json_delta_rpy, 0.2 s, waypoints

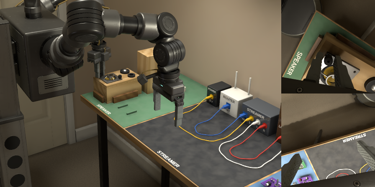R 260 -626 1072, 0 0 -100, 0 100 0, 110. L 361 94 912, 0 0 -100, 92 39 0, 23. Camera -460 -1711 1782, 45 78 -44, 87 -50 0

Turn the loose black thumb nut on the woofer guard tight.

{"right": {"position": {"x": 0.1, "y": 0.0, "z": -0.1}, "rotation": {"roll": 0.0, "pitch": 0.0, "yaw": 0.1}}, "left": {"position": {"x": 0.4, "y": 0.1, "z": 0.5}, "rotation": {"roll": 0.0, "pitch": 0.0, "yaw": -30.7}, "grip": 0.10}}
